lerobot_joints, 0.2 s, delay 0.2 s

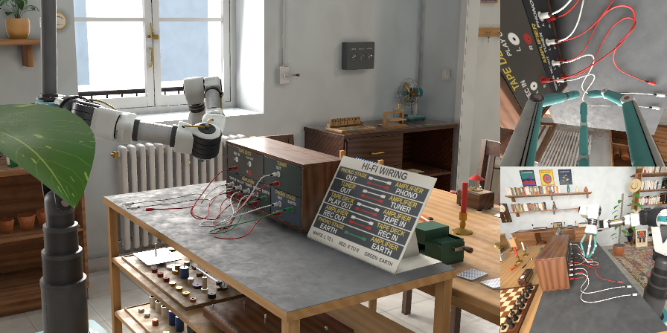R joints 76 39 -56 103 -105 98 98, 562 -79 202, 26 19 -95, -74 67 -7, 19, tips 0 -16 199, 14 9 199, -14 8 200. Torso joints 339. Base. Camera -820 -2286 700, 57 79 -20, 81 -59 0
{"j1.pos": 76.4, "j2.pos": 39.3, "j3.pos": -55.8, "j4.pos": 103.4, "j5.pos": -105.1, "j6.pos": 98.3, "j7.pos": 97.7, "grip.pos": 11, "thumb_x.pos": 0.0, "thumb_y.pos": -16.1, "thumb_z.pos": 199.5, "index_x.pos": 13.8, "index_y.pos": 8.6, "index_z.pos": 199.5, "middle_x.pos": -13.7, "middle_y.pos": 8.1, "middle_z.pos": 199.5, "t1.pos": 339.1, "forward.pos": 0.0, "left.pos": 0.0, "turn_left.pos": 0.0}

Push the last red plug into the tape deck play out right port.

{"j1.pos": 70.9, "j2.pos": 41.0, "j3.pos": -55.6, "j4.pos": 107.8, "j5.pos": -91.6, "j6.pos": 95.7, "j7.pos": 53.0, "grip.pos": 12, "thumb_x.pos": 0.0, "thumb_y.pos": -16.6, "thumb_z.pos": 199.5, "index_x.pos": 13.3, "index_y.pos": 8.8, "index_z.pos": 199.0, "middle_x.pos": -13.9, "middle_y.pos": 8.2, "middle_z.pos": 199.6, "t1.pos": 339.1, "forward.pos": -0.1, "left.pos": 0.0, "turn_left.pos": 0.0}
